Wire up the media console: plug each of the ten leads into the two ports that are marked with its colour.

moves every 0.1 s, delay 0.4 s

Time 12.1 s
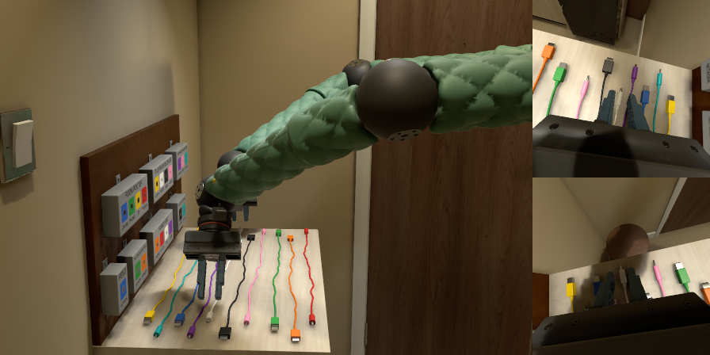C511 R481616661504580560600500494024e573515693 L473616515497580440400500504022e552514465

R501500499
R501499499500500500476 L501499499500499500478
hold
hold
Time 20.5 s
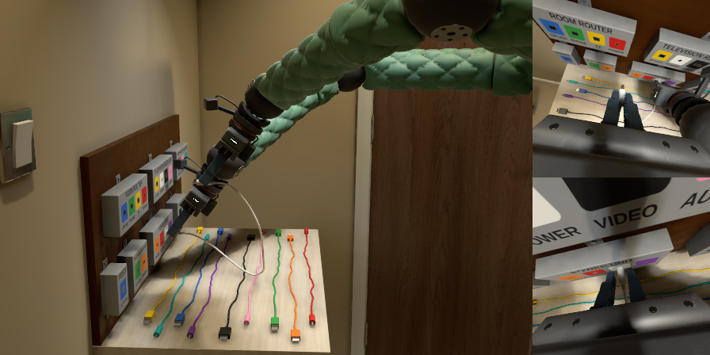C511 R445600586440580503505500600021e561504669 L468562547440580503505500600010e563477442

R540467497
R539468499 L501499501
R538469504500501499500 L500500506
R537470511e513482518 L499501515
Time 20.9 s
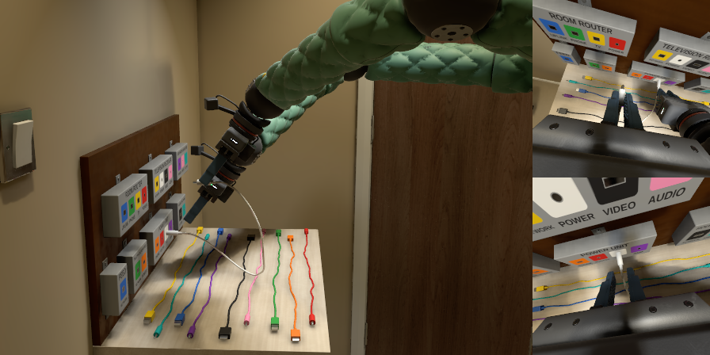C511 R458589586439579503505500600021e565495678 L468562547440580503505500600010e563477442

R528476526500503499500 L496503530e485508532
R521482540500505500500 L494506544e481510544
R514490547500505500500 L493507550e480513550
R510492548500505500500 L493508550e482516549
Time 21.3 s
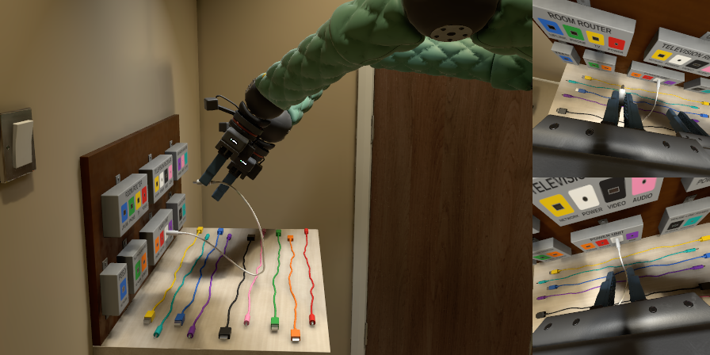C511 R473578586439580504506500600021e570489685 L468562548440580503505500600010e563477443

R508493544500505499500 L490505541e485516545
R507494537500504499500 L486503530e488516539
R506493530500504500500 L482500516e491516529
R506494523 L480499506e494514521
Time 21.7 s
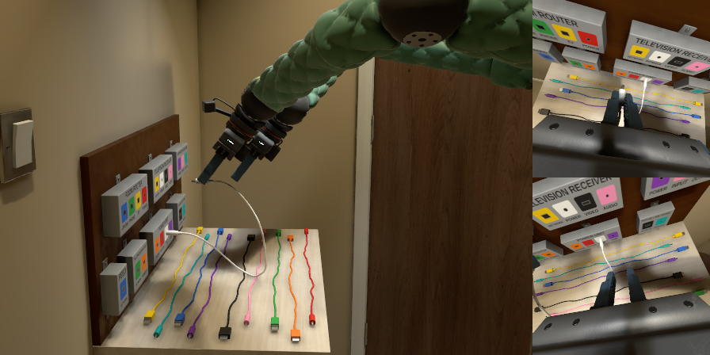C511 R482570601440579507511500599021e579483698 L465565565440580503505500600010e556479458

R505496517501502500500 L483498500e495512517
R503498511501502500500 L489498500
R501498506 L494498499
R501498502 L498499499
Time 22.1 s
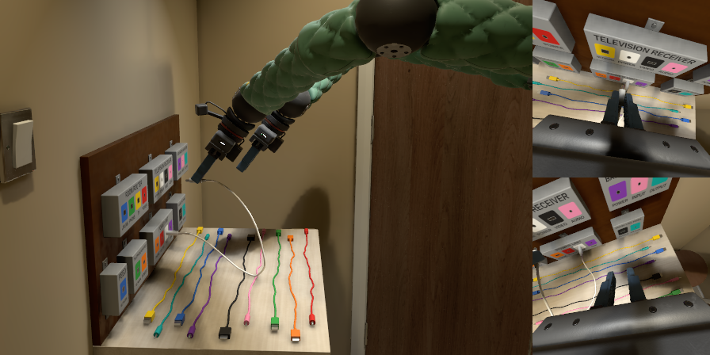C511 R484568618441580510518501598021e588482709 L458568579440580502505501600010e552483472

hold
hold
hold
hold
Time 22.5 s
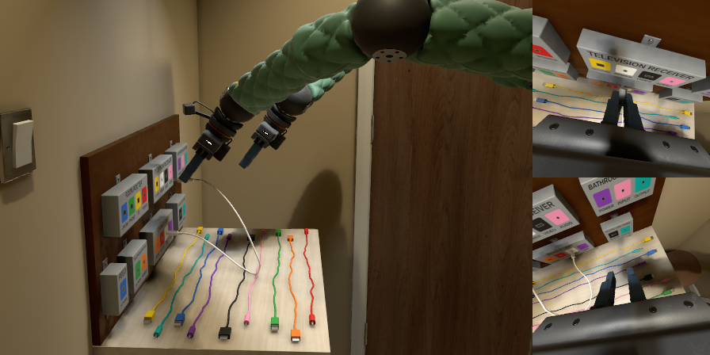C511 R485567625441580512520500598021e592482713 L452568580440580503505500600010e551484476

hold
R501498498 L501498498
hold
R501498498 L502498498
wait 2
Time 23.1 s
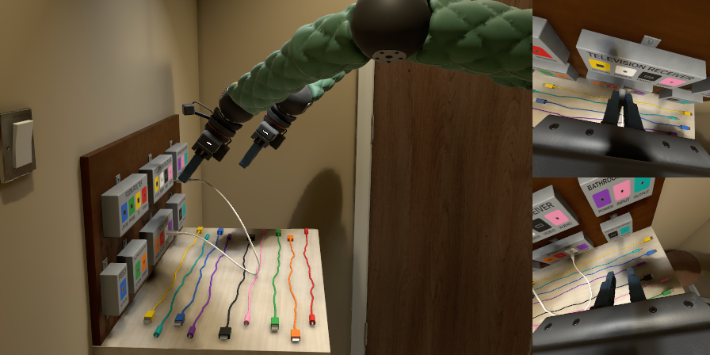C511 R485567625441580512520500598021e592482713 L452567580440580503505500600010e551484476

L495498499
L490499499
L487499500
L488499500
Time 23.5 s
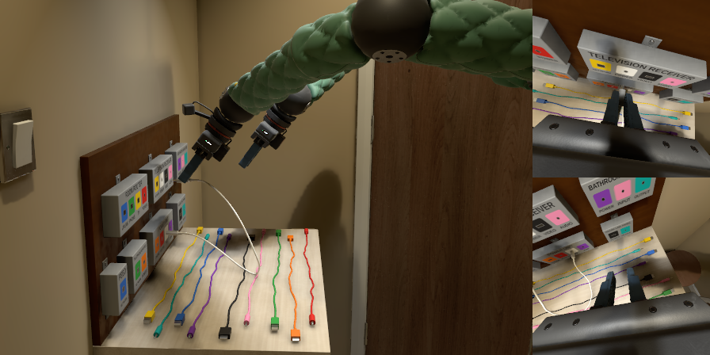C511 R485567624441580512520500598021e591482713 L452567579440580503505500600010e551484475

L490498500
L493497500e497509514
L494497500e497509514
L493498499e497511513
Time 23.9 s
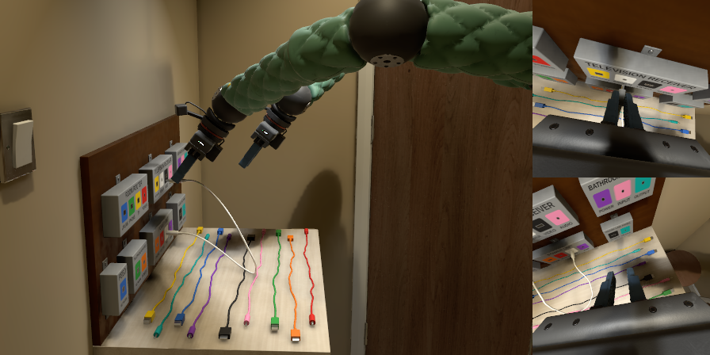C511 R485567624441580512520500598021e591482713 L447568580440580503505500600010e551486477

L493498499e497511512
L492498499
L493498499
L493498499
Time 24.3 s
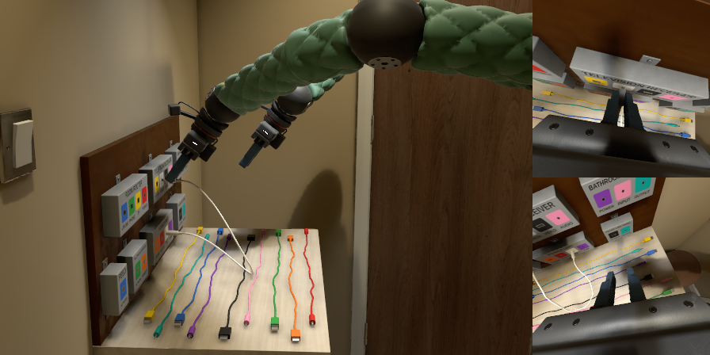C511 R485567624441580512520500598021e591482713 L444568580441580503505501600011e550487480

hold
hold
L497498499
L501498499501500503511
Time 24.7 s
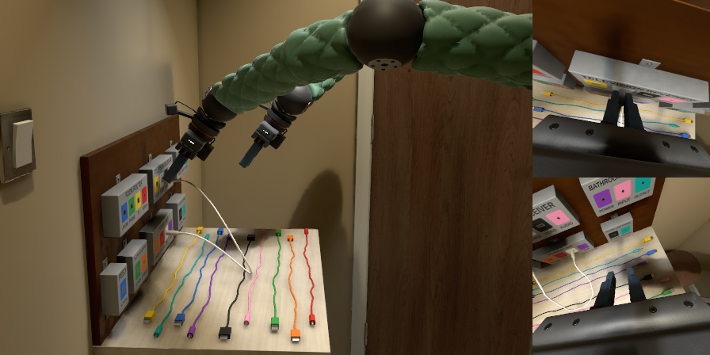C511 R485567624441580512520500598021e591482712 L443568580441581502505501600011e550488481

hold
L501498499
hold
L501498499
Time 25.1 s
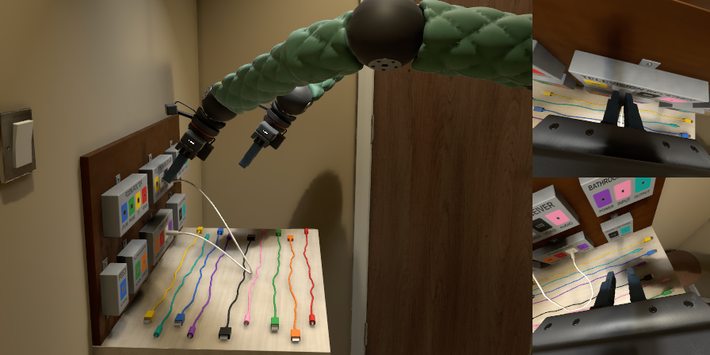C511 R485567624441580512520500598021e591482712 L443568580441581503505500600011e550488480

hold
L503497498
L507494498
L514491498
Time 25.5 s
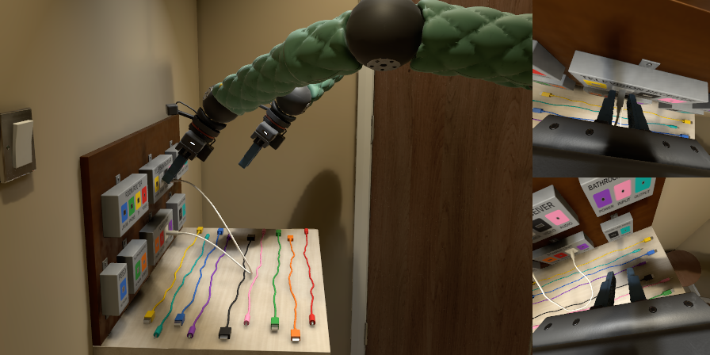C511 R485567624441580512520500598021e591482713 L443568580440580503505500600022e550487480

R501498499500501500500 L525485496e502493494
R501498501500502500503 L535482492500498500503e504487489
R502498504500506501500 L537484480500492501500e506487483
R502499509500510502504 L533490467500487501504e506492480
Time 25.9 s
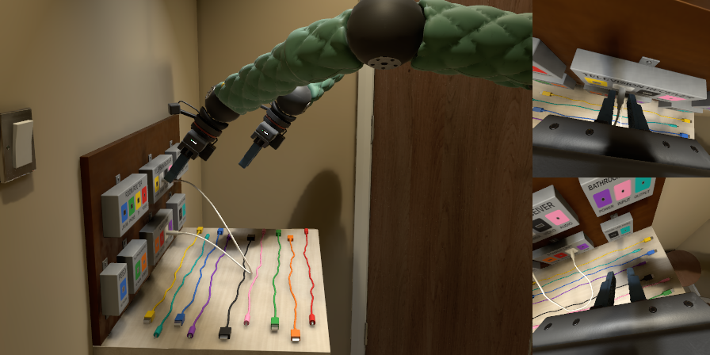C511 R485567624441580512520500598021e591482713 L445567580440580503505500600022e550487479

R501500511501513502500 L524497460500484502500e504498484
R500500513501515502503 L516503458500482502500e502502489
R500500513502516503500 L512506456499481502500e501505491
R501499513502515503500 L511505457499481502504e501506491
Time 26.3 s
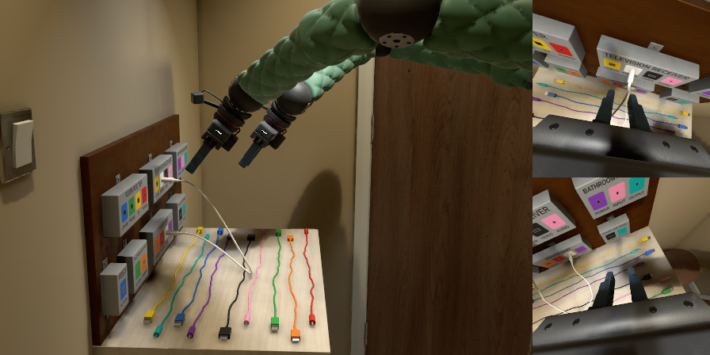C511 R485567627441579517529501596025e591482712 L460560572438579497495500600026e554477468

R502499513501515502500 L512504457499481502500e501506491
R502498513501515502504 L512504458499481502500e501506492
R502498513502515502500 L512504457499481502500e501507492
R502499512502515502503 L512505458498482502504e500510493
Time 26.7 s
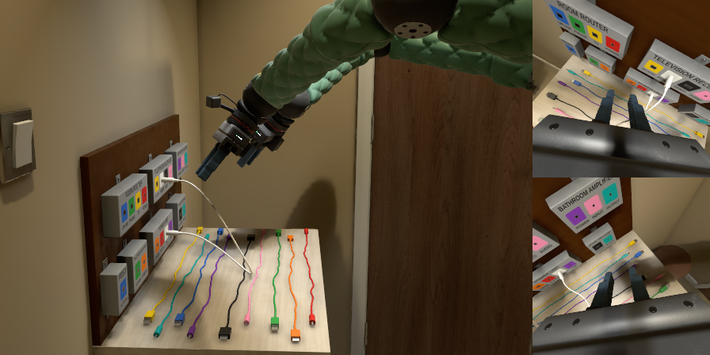C511 R485568632443577530547500588028e589483711 L465562556438577482472500596030e556476462

R500500513502515502500 L510506457498481502500e500509494
R497502513502515502500 L507509458498481502500e499511496
R493508514502515501500 L501514460498482502500e497515499
R487515514503514501503 L493520462498483502503e494522503
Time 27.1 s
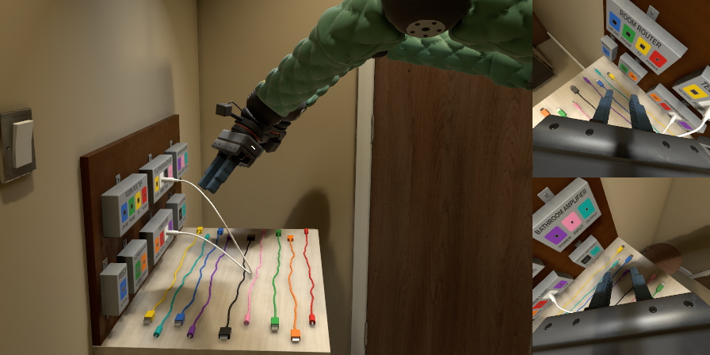C511 R485568639450574545568500574035e587483708 L471565536445574462443500582034e559476453

R479524512502510501500 L480527472499487501500e489528514
R473529509501506501500 L469533483499491500500e486534523
R471532507501503501500 L464533494e485536529
R471531505 L464531500e485533534
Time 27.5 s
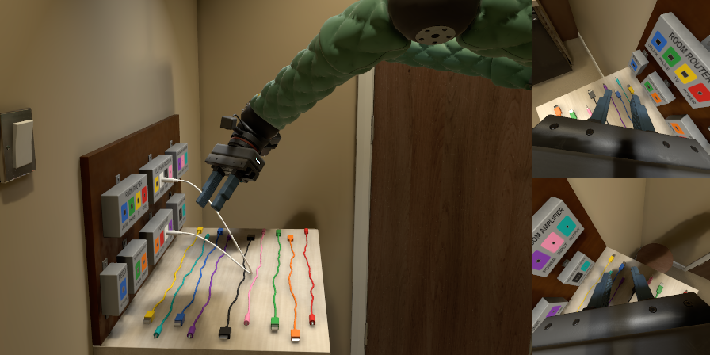C511 R482572645460572557582500557038e582486703 L471571519455571446423500564037e559480450

R475529507500500500500 L469529502
R479525510 L477525502
R485521511 L488521501
R489517513 L495517501
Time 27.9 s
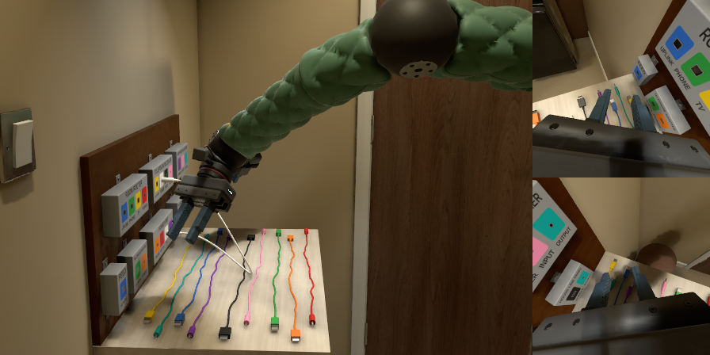C511 R470585648464571561586500552038e576492697 L458585514460571442418501557037e555489456

R494511511 L500511501
R496506508 L501507500
R498502503 L501503499
R500500500 L501501499
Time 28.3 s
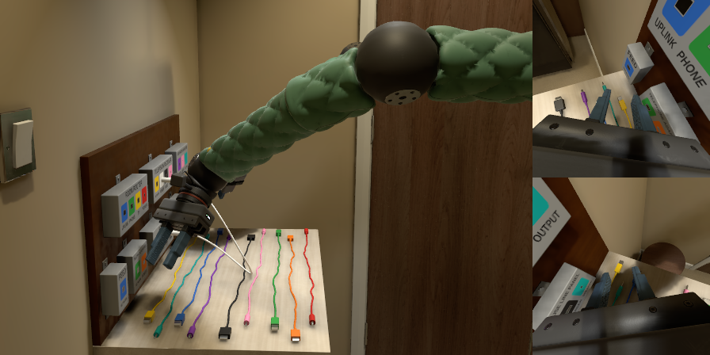C511 R461596653464571560586500551038e572500691 L449596515460571442418501557037e552499464

hold
hold
hold
hold
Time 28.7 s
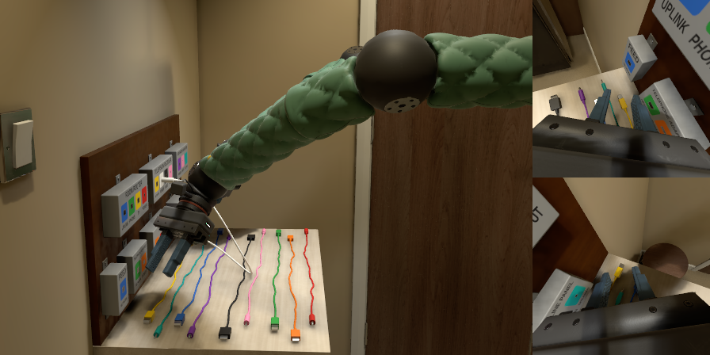C511 R459599656464571560586500552038e572503691 L449599515459571442418500558037e552502465

R501498500
L501498500
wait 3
R499502501
R496507504
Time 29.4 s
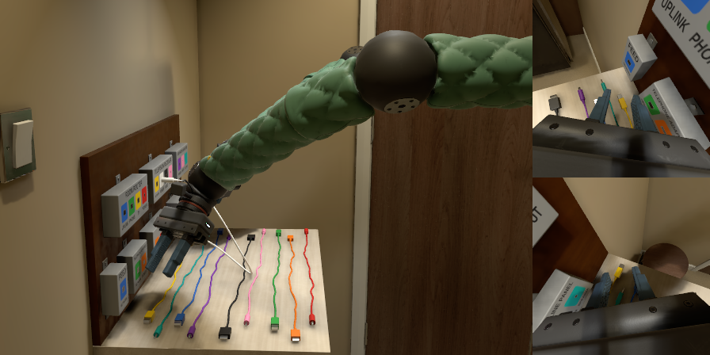C511 R459600656464571560586500552038e572503691 L449599515459571442418500558037e551502465

R491516508
R488524510
R488528509500501501500
R489528506
R492525503
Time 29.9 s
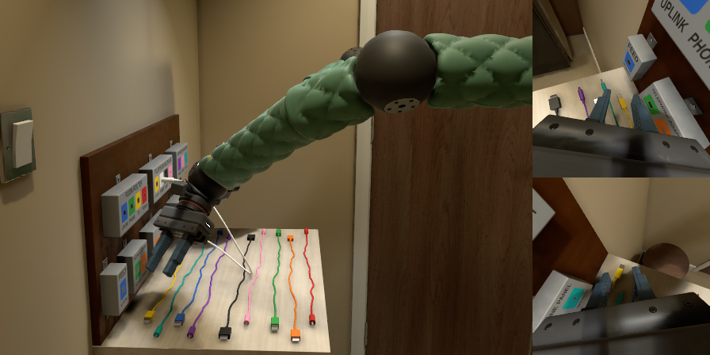C511 R458602658464571560586500552038e571506690 L449599515459571442418500558037e551502465

R496521500
R498515499 L502498499
R500509499
hold
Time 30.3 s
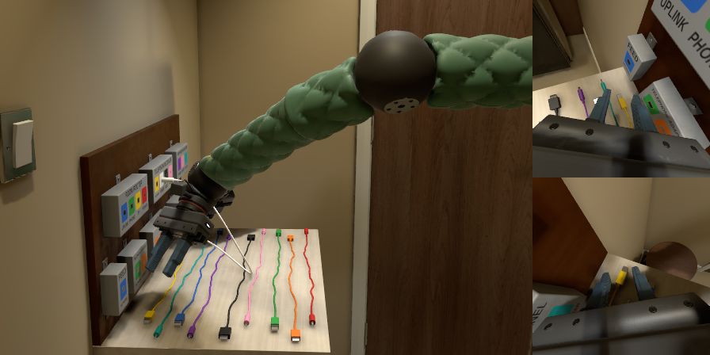C511 R452614661464571561586500551038e569513686 L448599515459571442418500558037e551502465

R501499499
R501499499500500500462
L501499499
hold
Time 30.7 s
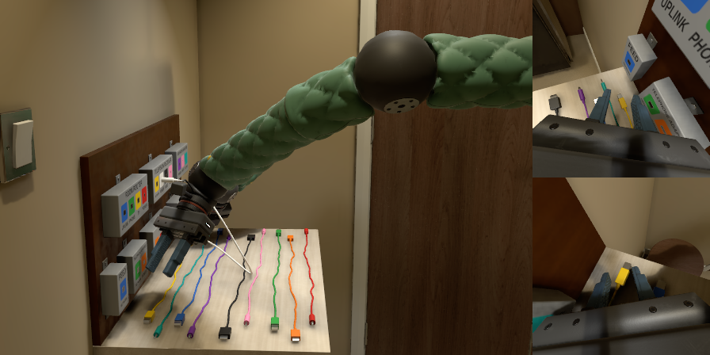C511 R451622661464571561586501551038e568518683 L449599515459571442418500558037e552502465

hold
hold
hold
hold
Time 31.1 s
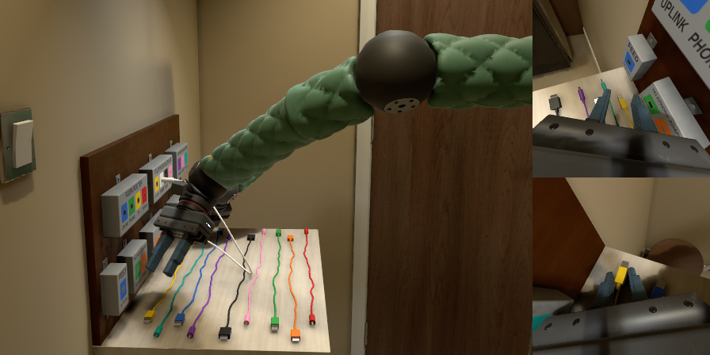C511 R451622661464571561586500551015e568518683 L449599515459571442418500558037e551502465

hold
R501495498
R502492496
R502487493
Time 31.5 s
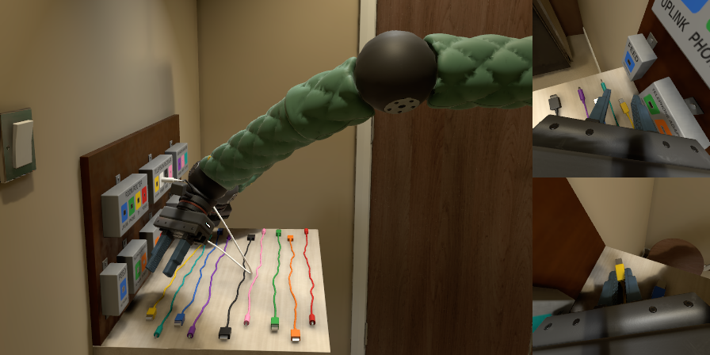C511 R451622661464571561586500551014e568518683 L449599515459571442418500558037e551502465

R503484491
R503484492
R502490494
R502495497
